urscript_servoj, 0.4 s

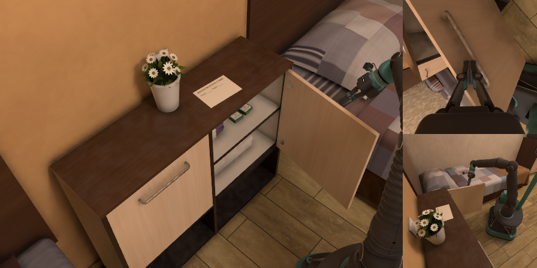R joints 104 11 92 40 85 -15, 89 -501 211, 64 -6 -76, -76 6 -64, 0. Torso joints 81. Camera 550 558 1263, 4 -66 -75, -100 1 -5
servoj([1.8121, 0.1923, 1.6083, 0.6944, 1.4893, -0.2678])
rq_move(255)
set_torso([0.081])

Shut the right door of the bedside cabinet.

servoj([1.7739, 0.1315, 1.6849, 0.7066, 1.4315, -0.2227])
